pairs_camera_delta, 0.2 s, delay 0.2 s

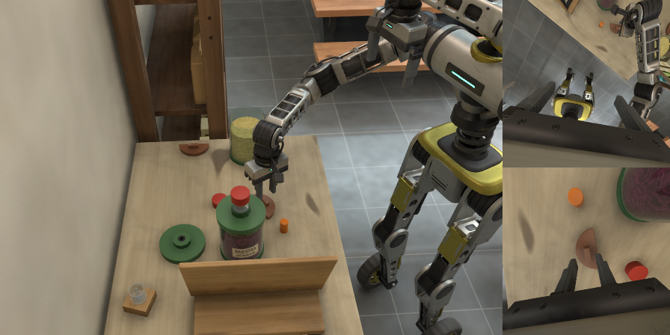R 41 67 1354, 1 72 70, -85 38 -38, 34. L 297 -214 1047, 1 72 70, -46 -62 64, 110. Base. Camera 1053, -1 -72 -70

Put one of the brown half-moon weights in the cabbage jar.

R: position x=-1 y=+9 z=+9 rotation rx=-0.1 ry=+0.3 rz=+0.4 | L: position x=+0 y=+0 z=+0
